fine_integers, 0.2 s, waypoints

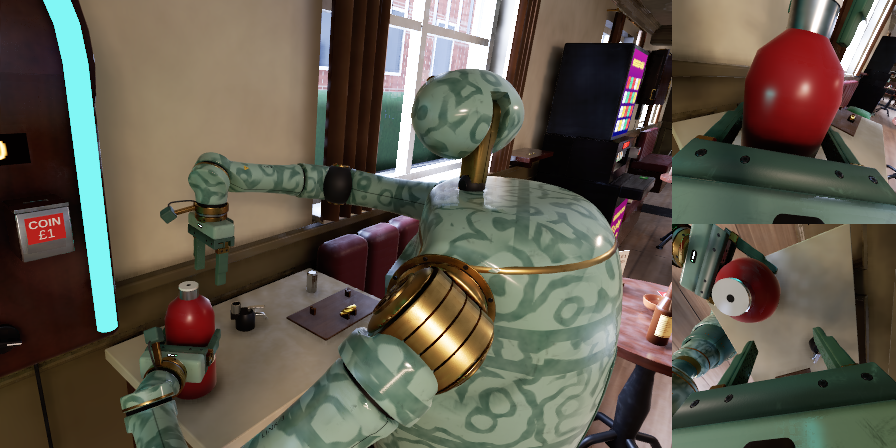R 556 -45 235, 4 3 -100, 92 -40 3, 78. L 549 28 123, 37 -93 0, -93 -37 -1, 93. Base. Camera 3 649 647, 35 -88 -32, -92 -38 6
55623,-4472,23536,-26254,-17214,-764,7813,54920,2804,12345,14789,-10109,14869,9268,0,0,0

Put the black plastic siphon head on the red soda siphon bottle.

56343,-9293,19681,-26143,-17471,-461,7813,54911,2813,12292,14779,-10118,14878,8270,-6,-5,0
